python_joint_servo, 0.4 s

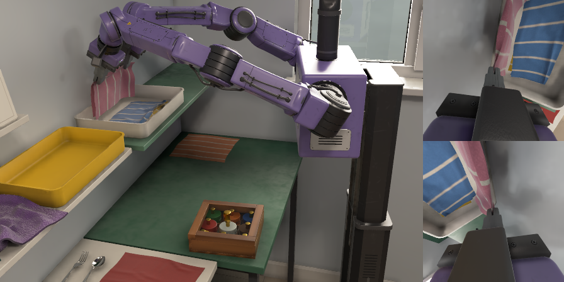R joints 125 -9 42 34 -30 -105 -11, 690 -117 1284, 39 -42 -82, 85 -17 50, 2. L joints 118 5 66 35 -28 -81 -55, 724 51 1284, 43 -33 -84, -85 16 -50, 2. Torso joints 837. Base. Camera 212 1430 1709, 12 -90 -41, -99 -11 -3
right.servo_j([2.183, -0.155, 0.731, 0.595, -0.521, -1.841, -0.195])
right.gripper.move(0.002)
left.servo_j([2.057, 0.093, 1.154, 0.613, -0.491, -1.421, -0.957])
left.gripper.move(0.002)
torso.move(0.837)
base.move(0.000, 0.000, 0.000)

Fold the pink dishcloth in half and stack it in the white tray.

right.servo_j([2.167, -0.163, 0.728, 0.569, -0.526, -1.840, -0.205])
right.gripper.move(0.000)
left.servo_j([2.049, 0.081, 1.153, 0.590, -0.491, -1.422, -0.964])
left.gripper.move(0.000)
